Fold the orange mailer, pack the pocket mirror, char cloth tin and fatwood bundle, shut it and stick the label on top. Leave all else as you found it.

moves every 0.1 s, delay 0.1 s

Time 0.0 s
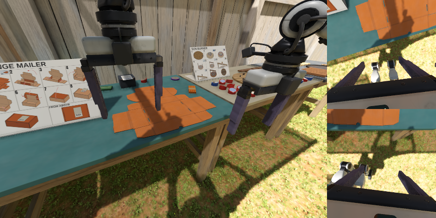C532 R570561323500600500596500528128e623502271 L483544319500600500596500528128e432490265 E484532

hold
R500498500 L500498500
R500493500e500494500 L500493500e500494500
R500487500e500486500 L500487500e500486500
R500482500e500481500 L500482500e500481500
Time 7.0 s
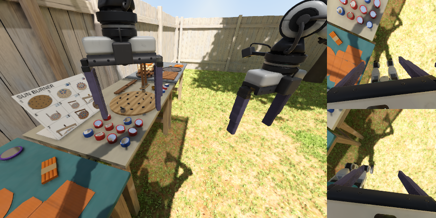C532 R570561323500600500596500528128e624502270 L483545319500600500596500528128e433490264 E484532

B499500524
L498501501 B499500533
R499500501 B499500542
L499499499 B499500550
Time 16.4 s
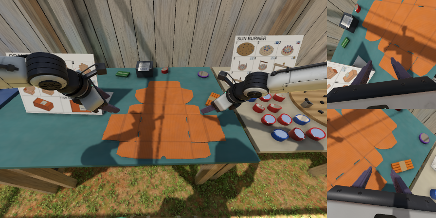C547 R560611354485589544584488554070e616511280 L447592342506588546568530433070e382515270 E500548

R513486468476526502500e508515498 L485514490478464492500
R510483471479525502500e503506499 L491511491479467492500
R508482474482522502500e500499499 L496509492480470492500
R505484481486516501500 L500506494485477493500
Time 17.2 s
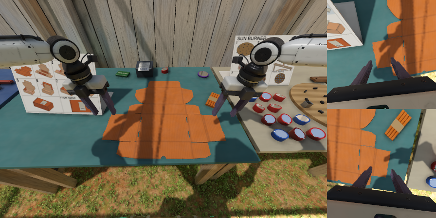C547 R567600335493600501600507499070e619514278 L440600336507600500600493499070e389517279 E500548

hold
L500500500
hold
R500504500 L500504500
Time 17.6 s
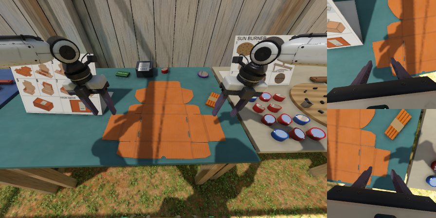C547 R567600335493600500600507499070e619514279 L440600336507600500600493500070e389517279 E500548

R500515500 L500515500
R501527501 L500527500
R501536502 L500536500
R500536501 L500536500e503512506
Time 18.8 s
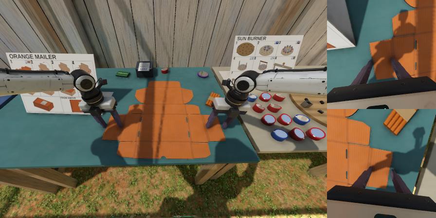C547 R567625336493600500600507499070e617527284 L440625336506600500600494500071e391527284 E500548

R490504500 L510504500
hold
R494503500
hold
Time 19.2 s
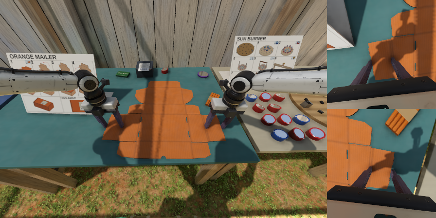C547 R566625336496600500600504499071e615527286 L441625336504600500600496500071e393527285 E500548

R495502500 L506502500
R495499500 L506499500
R495496500 L506496500
R494493500 L507493500
R493489500 L508489500
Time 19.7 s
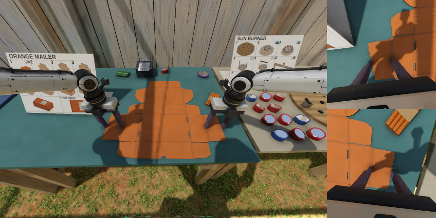C548 R566625335495600500600505499071e616526285 L441625336505600500600495500071e393527285 E500548

R490486500 L510486500
R487485500 L513484500
R484484500 L516483499
R482483500e495490502 L518483499e504490502
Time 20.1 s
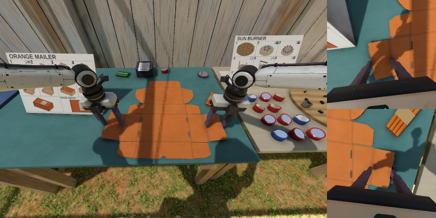C547 R565620335496600500600504499072e616525284 L442620336504600500600496500072e393525284 E500548

R479484500 L521485499
R476486500 L524487499
R473489500 L526489499
R472492500 L528492499
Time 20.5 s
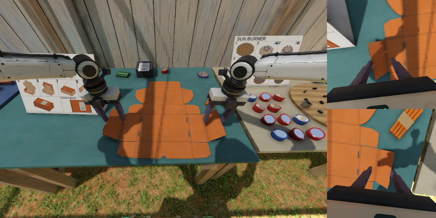C547 R560612336497600500600503499072e613520286 L447612337503600500600497500072e395520286 E500548

R472495500 L527495499
R477499500 L523499499
R486503500 L514503499
R494505500 L507505499
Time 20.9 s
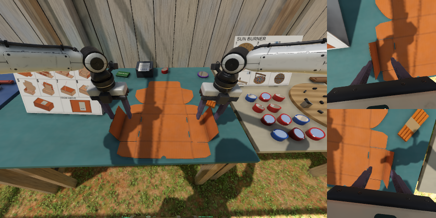C547 R551607336496600500600504499070e609518289 L456607337504600500600496500071e399518289 E500548

hold
hold
hold
R508496500 L492497500
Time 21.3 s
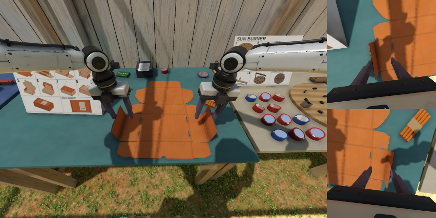C547 R550606336495600501600505499070e608518289 L457606337505600501600495500070e400518289 E500548

R517488501 L484488501
R516484505 L485483505
R509487510 L492486511e500493498
R499494527e484497512 L501495527
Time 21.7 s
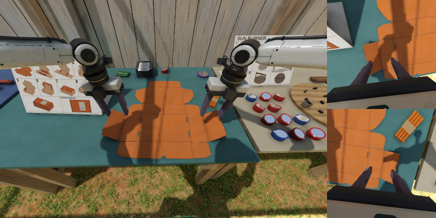C547 R555602336493600500600507499070e612517286 L453602337507600500600493499070e396517286 E500548

R491501542 L510502541
R488506547 L514507546
R487510543 L514510544
R488520532 L513519532
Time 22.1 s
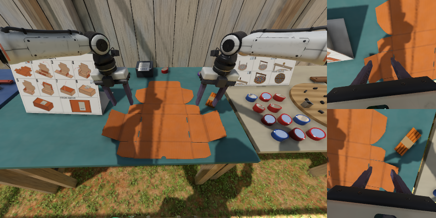C548 R552602354493600499600507499070e602519293 L456603354507600499600493499070e407519293 E500548

R489530521 L511529521
R492536513e482519510 L508536513e518519509
R493537508e486518507 L507537508
R495530504 L505529504
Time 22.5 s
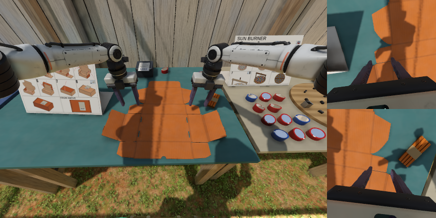C547 R548615362493600499600507499070e590528300 L460616363507600499600493499070e419528300 E500548

R497521502 L503521502
R499515502 L502516501
R499514500 L502514501
R494509500 L505509500
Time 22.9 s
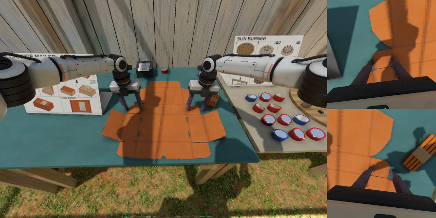C547 R546625363493600500600507499070e587534302 L462625364507600500600493500070e422534301 E500548

R490504500 L509504500
R490504500 L510504500
hold
R494503500
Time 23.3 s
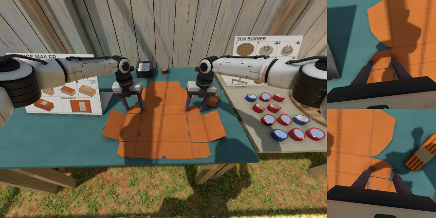C547 R545625364495600500600505499071e585535302 L463625364505600500600495500071e425535302 E500548

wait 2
R494500500 L505500500
R494497500 L505497500
R494493500 L506493500
R493489499 L507489499
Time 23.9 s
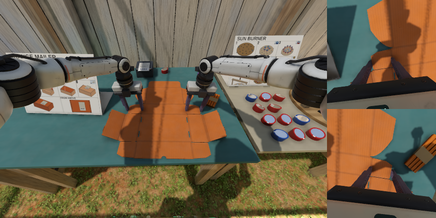C547 R545625364495600500600505499071e585534302 L463625364505600500600495500071e424535302 E500548

R491486499 L509486499
R489485500 L511485499
R486483500e495488501 L514483499
R486484499e496490501 L514484499
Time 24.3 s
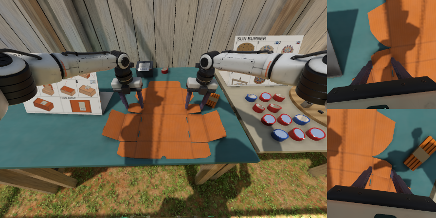C547 R544620364495600500600505499071e585532302 L464620364505600500600495500071e424533302 E500548

R496496499500499504500e506498498 L504496499500500496500e495495498
R509510499500499506500 L492510499500500494500
R513519499500500506500 L488519500500500493500
R509519500500501506500 L491519500500500494500
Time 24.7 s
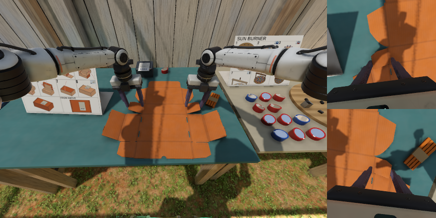C547 R544618363491600500600509500070e587530301 L464618364509600500600491500070e422531301 E500548

R498510500500500504500 L501509500500500496500
R489497500500500503500 L511497500500500497500
R483486500500500505500 L517486500500501496500
R480479500500500507500 L520479499500501493500
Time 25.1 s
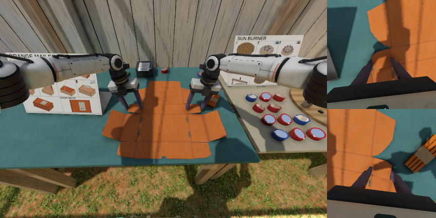C547 R544622363485599500599515499071e590534301 L463622364515599500599485500071e419534300 E500548

R470475500500499512500 L530475499500500488500
R461475500500499516500 L539476499499501484500
R463483500500500517500e504503498 L538483499499500482500e496504499
R461490500500500519500e503509499 L539490499500500481500e497509500
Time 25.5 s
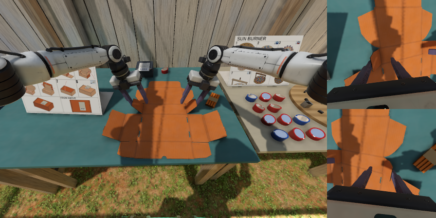C547 R536613364474596500596526500070e591532300 L472613364526597500597474500070e418533300 E500548

R464504500500500519500 L535504499500500481500
R471517501500500517500 L530517500500500483500
R482522501500500511500 L519523501500500489500
R491521500501500506500 L510521500500500494500
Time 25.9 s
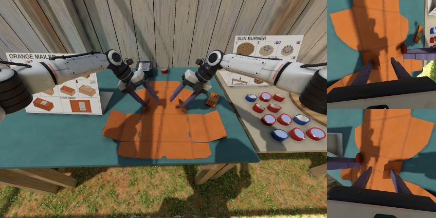C547 R519612364447585500585553500070e591540300 L489612364553585500585447499070e417540300 E500548

R496513500 L503513500
hold
hold
R500491500499500496500 L500491500500500504500
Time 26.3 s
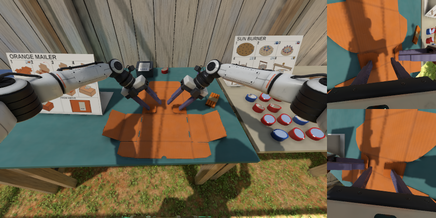C547 R517617364443582501582557500070e591545300 L491617364558582500582442499070e418545300 E500548

R501477499499500492500 L500477499500500508500
R502465498500500490500e496467504 L500465498500500510500e505467504
R504464495500500489500 L499464495500500511500e507464503
R506473487500500490500 L496472487500500511500
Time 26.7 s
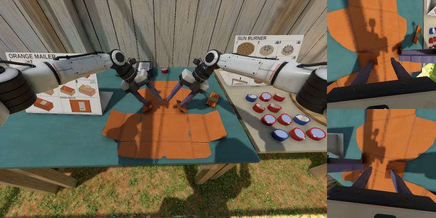C547 R517609363451587500587549500070e590536301 L491609363549587500587451499070e419537300 E500548

R509485476499500490500 L491484477500500510500
R516494462499500488500 L483495462500500511500
R522500450500500487500e526476485 L477501450499500512500
R528506444500500488500e530479481 L472506445499500512500
